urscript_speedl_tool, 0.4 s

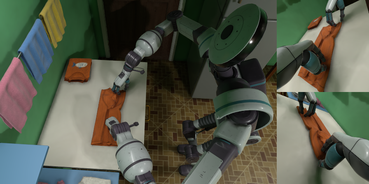R -97 1158 856, 0 100 0, -79 0 -61, 38, tips 21 29 153, 30 87 155, 5 87 154. L -127 1161 546, 0 100 0, 60 0 -80, 11, tips 21 -42 152, 30 -73 154, 5 -74 154. Base. Camera 1963, 1 81 59, 100 -1 0

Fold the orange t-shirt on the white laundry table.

speedl(in_tool([-0.001, 0.000, 0.011, 0.00, 0.00, 0.00]), a=5) # right
rq_move(172) # right
set_thumb([0.000, 0.000, 0.000]) # right
set_index([0.003, 0.000, 0.000]) # right
set_middle([0.000, 0.000, 0.000]) # right
speedl(in_tool([0.000, 0.000, 0.000, 0.00, 0.00, 0.00]), a=5) # left
rq_move(251) # left
set_thumb([0.001, -0.005, -0.001]) # left
set_index([0.000, 0.005, -0.002]) # left
set_middle([0.002, 0.003, -0.003]) # left
set_base([0.000, 0.000, 0.000])
